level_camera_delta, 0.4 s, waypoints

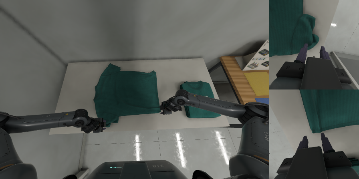R 233 776 116, -7 100 0, -3 0 100, 47. L -249 776 -4, 7 100 0, 7 0 -100, 45. Base. Camera 866, 0 93 36, 100 0 0

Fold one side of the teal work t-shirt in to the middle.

R487569498500499499500 L514569494500503501500 B500500500
